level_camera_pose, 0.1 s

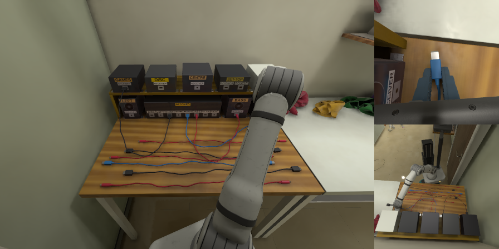R 459 548 667, 37 93 8, 21 0 -98, 15. Base. Head -21 41. Camera 1359, 0 66 76, 100 0 0
R615637417537593508521500402015 B500500500 E500500

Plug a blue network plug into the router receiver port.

R615627415536593511529500404000
